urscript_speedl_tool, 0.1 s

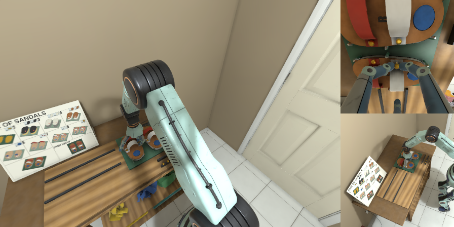R -193 667 514, 0 100 0, 7 0 -100, 72, tips 0 -16 147, 12 7 147, -88 51 135. Base. Camera 737, 0 65 76, 100 0 0

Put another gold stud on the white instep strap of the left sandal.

speedl(in_tool([0.000, 0.000, 0.000, 0.00, 0.00, 0.00]), a=5)
rq_move(131)
set_thumb([0.000, 0.000, 0.000])
set_index([0.000, 0.000, 0.000])
set_middle([0.000, 0.000, 0.000])
set_base([0.000, 0.000, 0.00])
